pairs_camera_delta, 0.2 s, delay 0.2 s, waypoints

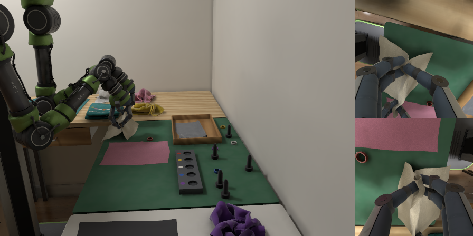R -238 29 1298, 3 94 33, -99 7 -13, 0, tips 0 2 142, 12 15 145, -12 13 146. L -239 -35 1429, 2 95 33, 98 -8 18, 0, tips 0 -10 139, 12 -24 145, -12 -22 145. Base. Camera 509, -2 -94 -33

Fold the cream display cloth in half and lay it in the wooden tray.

R: position x=-1 y=-17 z=-7 rotation rx=+0.0 ry=-0.5 rz=+0.6 thumb thumb_x=+0 thumb_y=+6 thumb_z=-3 index index_x=+0 index_y=-4 index_z=-1 middle middle_x=+0 middle_y=-8 middle_z=-3 | L: position x=-1 y=-22 z=-8 rotation rx=+0.0 ry=+0.5 rz=+0.2 thumb thumb_x=+0 thumb_y=-1 thumb_z=+0 index index_x=+0 index_y=+0 index_z=+0 middle middle_x=+0 middle_y=+3 middle_z=-1 | base forward=+0 left=+0 turn_left=+0.0
